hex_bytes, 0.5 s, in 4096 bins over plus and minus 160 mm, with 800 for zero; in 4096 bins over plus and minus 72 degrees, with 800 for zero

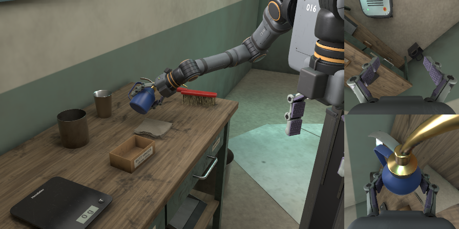R -119 497 1129, -78 59 18, 62 77 17, 75. L 223 270 411, 0 100 0, 31 0 -95, 106. Camera 599, 0 44 90, 100 0 0

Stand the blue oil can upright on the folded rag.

76682E7827F581D5D361D800800800800800800000
